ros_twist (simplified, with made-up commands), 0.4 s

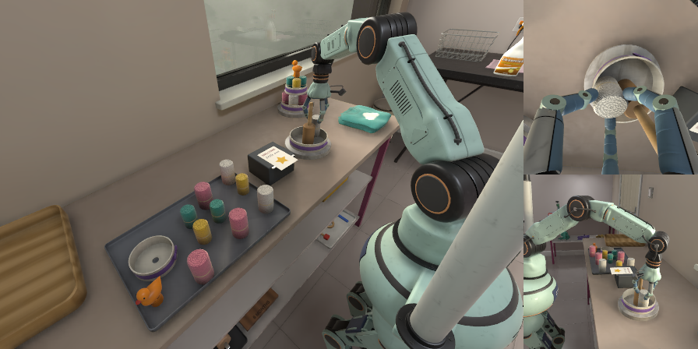R 522 -313 119, -7 10 -99, 11 99 10, 42, tips 0 -29 146, 26 14 146, -25 14 145. Base. Camera 9 504 595, 56 -52 -64, -71 -71 -5

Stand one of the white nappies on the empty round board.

twist: {linear: {x: 0.000, y: 0.000, z: -0.030}, angular: {x: 0.00, y: 0.00, z: 0.00}}
gripper: {position: 0.027}
thumb: {thumb_x: 0.000, thumb_y: 0.000, thumb_z: 0.000}
index: {index_x: 0.000, index_y: 0.000, index_z: 0.000}
middle: {middle_x: 0.000, middle_y: 0.000, middle_z: 0.000}
cmd_vel: {linear: {x: 0.000, y: 0.000}, angular: {z: 0.000}}
